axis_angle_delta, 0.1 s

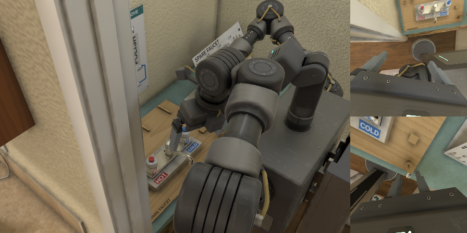R 397 -244 136, 0 0 -100, 65 -76 0, 36. L 196 244 553, 21 2 -98, -36 -93 -10, 110. Base. Camera -109 684 1129, 46 -55 -69, -77 -64 0

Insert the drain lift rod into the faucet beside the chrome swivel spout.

right position: 0.0 0.0 -0.7; rotation: 0.57 -0.75 0.35 0.1
left position: 0.0 0.0 0.0
base: 0.0 0.0 0.0
